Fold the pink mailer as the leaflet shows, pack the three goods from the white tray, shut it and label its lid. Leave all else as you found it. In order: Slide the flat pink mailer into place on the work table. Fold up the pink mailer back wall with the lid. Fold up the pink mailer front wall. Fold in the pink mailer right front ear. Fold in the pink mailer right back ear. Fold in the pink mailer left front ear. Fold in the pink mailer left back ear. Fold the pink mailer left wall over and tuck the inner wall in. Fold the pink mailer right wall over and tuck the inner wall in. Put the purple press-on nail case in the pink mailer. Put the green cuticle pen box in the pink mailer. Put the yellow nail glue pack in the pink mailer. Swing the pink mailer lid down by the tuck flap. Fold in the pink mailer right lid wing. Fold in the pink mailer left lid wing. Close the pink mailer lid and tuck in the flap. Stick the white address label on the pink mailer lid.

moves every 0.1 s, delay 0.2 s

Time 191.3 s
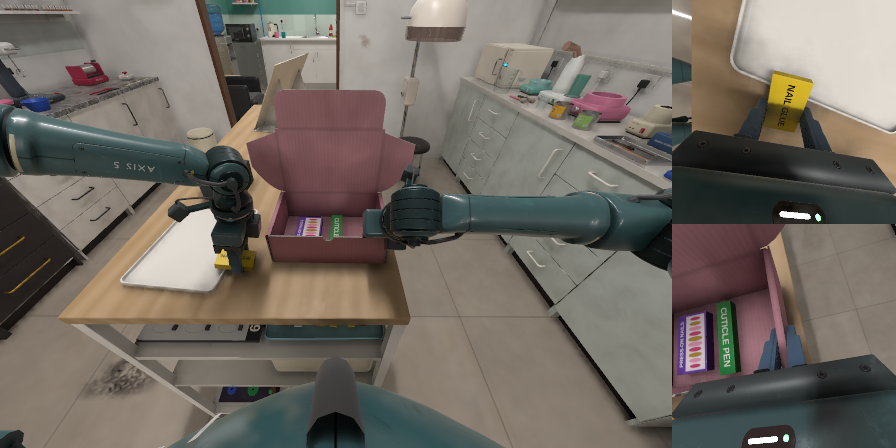C542 R528596347500576565600501499009e602550298 L451606332485599498494501600045e403520294 E500541

L500500500500500500497
L500500500500500500497
hold
L500500500500500500497
hold
L501498500
L503486500
L504473500500502500500
L503468499500508500500
L501471499499515499500
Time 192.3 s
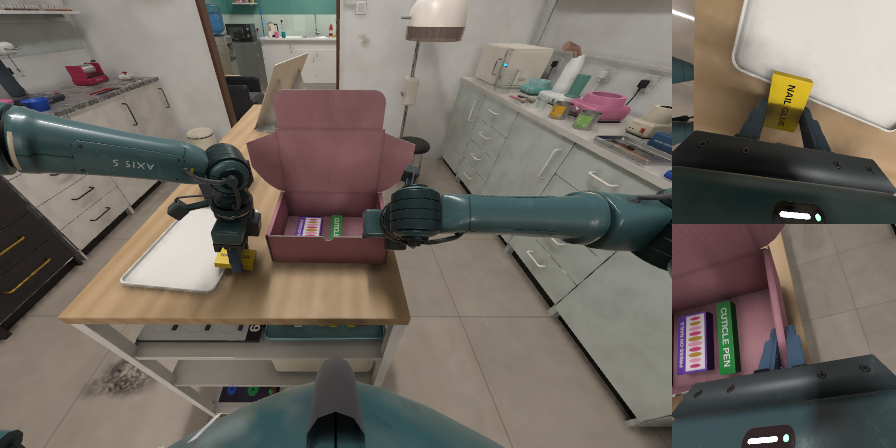C542 R528596347500576565600501499009e602550298 L452603332485599498494501600044e403519294 E500541

L499478499498518499500
L498483499498518499500
L498486499499518499500
L499487499499518499500e495496494
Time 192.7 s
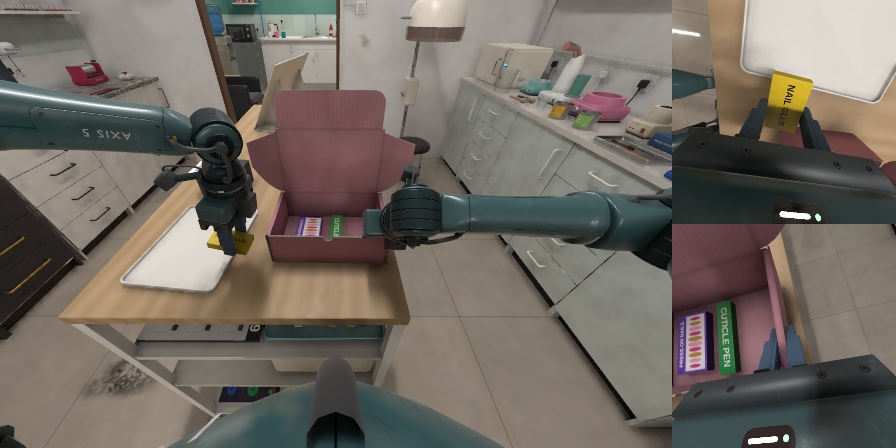C542 R528596347500576565600501499009e602550299 L452591332486599500513501599044e401515290 E500541

L499489499498518499500e495496494
L500490498498518499500e495498495
L502490498498518499500e497499497
L504491499499518499500e498499498
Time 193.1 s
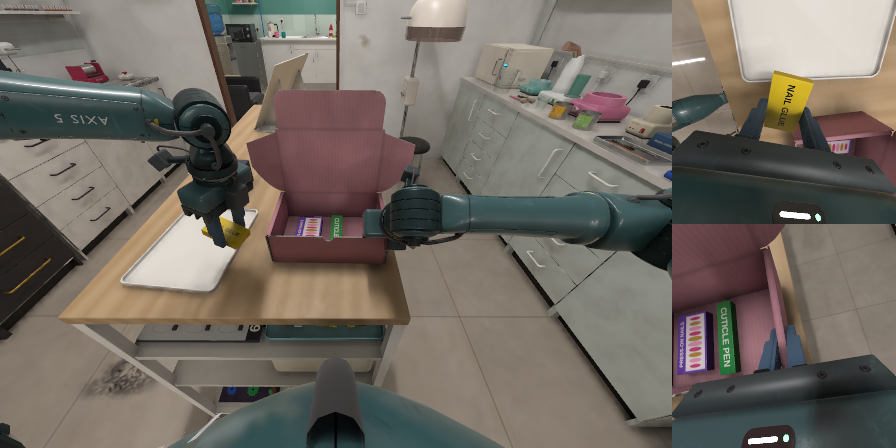C542 R528596347500576565600501499009e602550298 L451585332488599502540503592044e399514288 E500541

L507492499499518498500
L510494499498517498500
L515496499498518499500
L519497499499518499500
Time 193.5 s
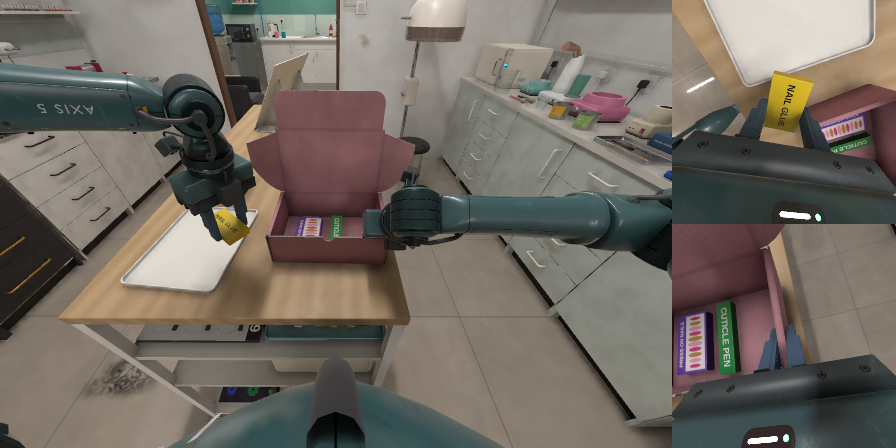C542 R528596347500576565600501499009e602550298 L453581331491600503564503577044e398514287 E500541

L523498499499518499500
L524499499499518499500
L525499500499518499500e516498510
L525499500498518498500e517498510
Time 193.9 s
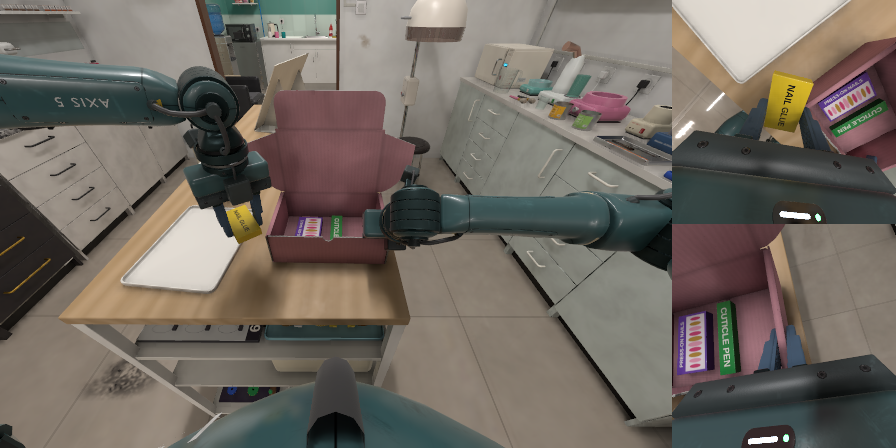C542 R528596347500576565600501499009e602550299 L461580330494600503583503556044e401514290 E500541

L526500503498518498500
L525500508499518499500
L525500519499517499500
L525502529499517498500
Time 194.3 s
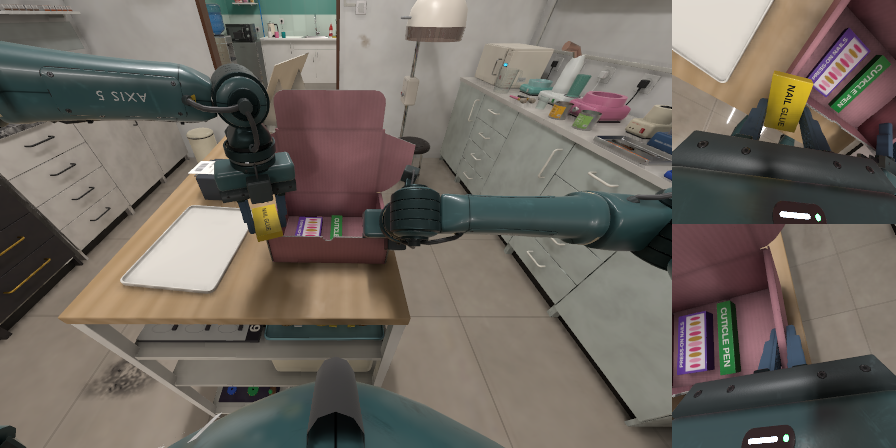C542 R528596347500576565600501499009e602550298 L472579331497600502595502531044e409514295 E500541

L523508536499516499500
L520514538499515499500
L514528530500510499500
L506539518
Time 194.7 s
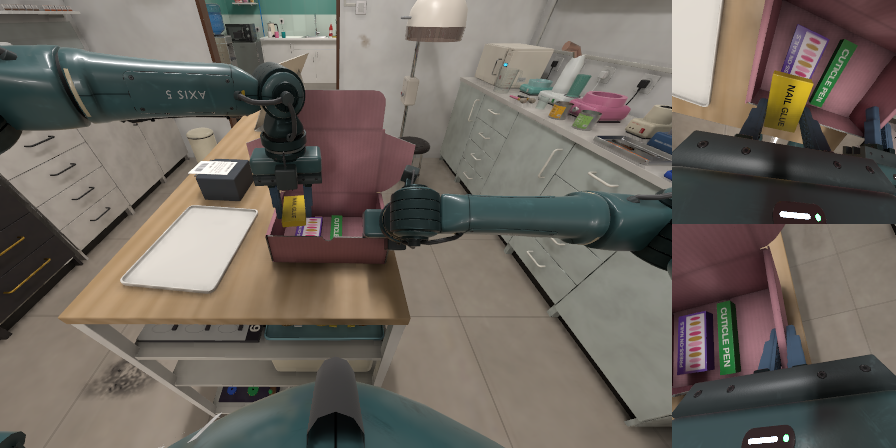C542 R528596347500576565600501499009e602550299 L483581342499600500600501506044e421518302 E500541

L500537509e506516506
L500529505501500500500
L500520502
L500514501
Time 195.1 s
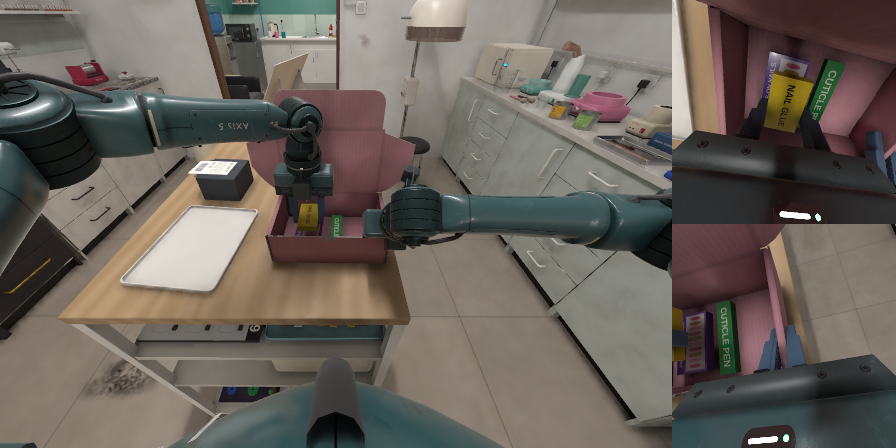C542 R528596347500576565600501499009e602550298 L487595351500600499600500497044e428527307 E500541

L499507501
hold
L500500500
hold
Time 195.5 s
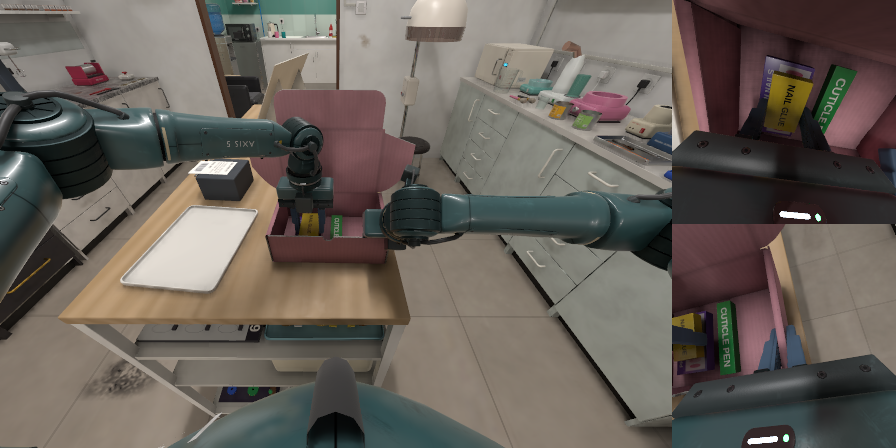C542 R528596347500576565600501499009e602550298 L487601352500600500600500497044e429530308 E500541

L500500500500500500512
hold
hold
hold
L500498500
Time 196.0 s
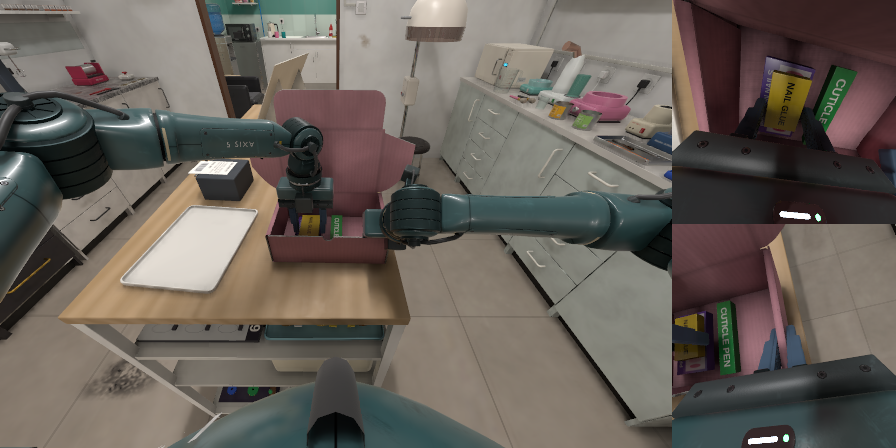C542 R528596347500576565600501499009e602550298 L487602352500600500600500497055e429530308 E500541

L500486500
L500471500
L499459499
L497452497
